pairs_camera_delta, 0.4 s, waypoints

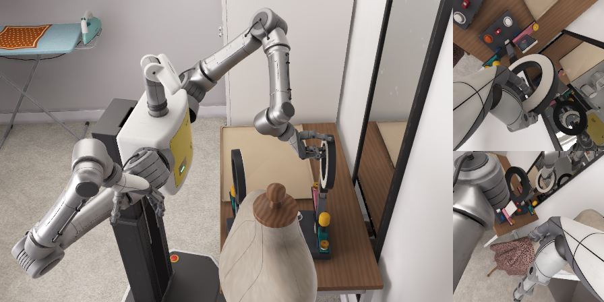R -245 168 1263, -5 88 48, 88 -19 43, 104, tips 9 -10 133, 25 112 135, 7 113 135, -11 113 131. L 342 -22 1576, 100 1 -6, -3 -76 -65, 26, tips 15 -29 134, 26 -71 135, 6 -71 135, -11 -46 60. Base. Camera 1515, -4 -76 -65

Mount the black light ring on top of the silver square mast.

R: position x=-2 y=+0 z=+0 rotation rx=+0.0 ry=+0.1 rz=-0.1 thumb thumb_x=+0 thumb_y=+0 thumb_z=+0 index index_x=+0 index_y=+0 index_z=+0 middle middle_x=+0 middle_y=+0 middle_z=+0 ring ring_x=+0 ring_y=+0 ring_z=+0 | L: position x=+0 y=+0 z=-1 grip=-15 thumb thumb_x=+0 thumb_y=-44 thumb_z=-20 index index_x=-3 index_y=+21 index_z=-8 middle middle_x=+0 middle_y=+20 middle_z=-10 ring ring_x=+0 ring_y=+0 ring_z=+0 | base forward=+0 left=+0 turn_left=+0.0
